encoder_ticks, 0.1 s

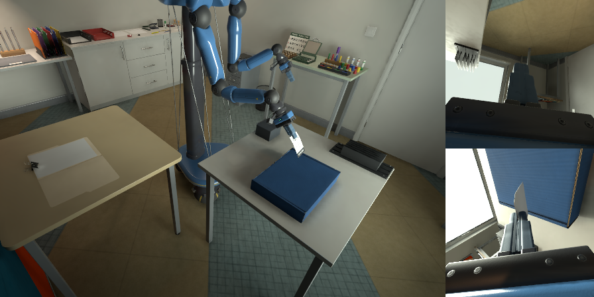R joints 8 17 87 -2 -59 -87, 690 -305 190, 69 -12 -71, -70 13 -71, 0. L joints 13 -5 130 8 -86 -11, 502 280 254, 64 0 -77, 0 100 0, 0. Torso joints 713. Base. Camera 834 -1369 856, -36 71 -60, 88 48 5
2136,2242,3041,2027,1371,1054,0,2196,1988,3523,2142,1075,1923,0,713,0,0,2048

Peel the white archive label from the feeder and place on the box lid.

2135,2242,3039,2025,1373,1056,0,2196,1987,3523,2142,1075,1923,0,713,0,0,2048
